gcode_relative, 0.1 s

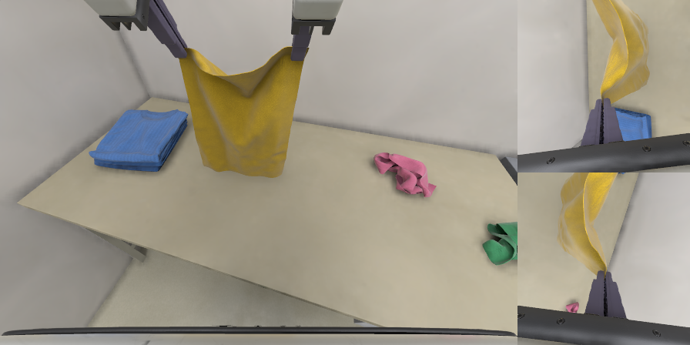R 542 -72 1245, 61 -6 -79, 79 -6 61, 2. L 562 154 1243, 60 -6 -80, -80 6 -60, 3. Base. Head 0 50. Camera 147 0 1369, 64 0 -77, 0 -100 0

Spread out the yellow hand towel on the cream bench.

T1 G91 G1 X7.9 Y3.4 Z-0.4 A-0.2 B-0.8 C-0.7 S0.0
T2 G91 G1 X10.8 Y4.5 Z-0.3 A-0.1 B-0.9 C-0.7 S0.0
